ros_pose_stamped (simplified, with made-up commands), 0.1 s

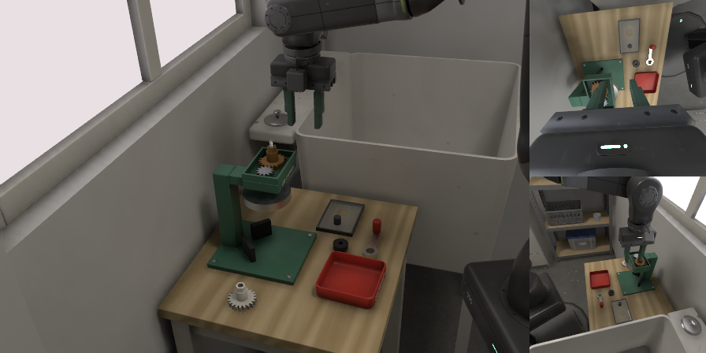R 449 -278 274, 0 -1 -100, -91 41 0, 42. Camera 544 700 761, -1 -85 -53, -100 5 -7
pose: {position: {x: 0.4488, y: -0.2784, z: 0.2737}, orientation: {x: 0.541, y: -0.841, z: 0.003, w: 0.003}}
gripper: {position: 0.0424}

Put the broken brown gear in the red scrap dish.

pose: {position: {x: 0.4902, y: -0.2671, z: 0.2882}, orientation: {x: 0.542, y: -0.841, z: 0.002, w: 0.003}}
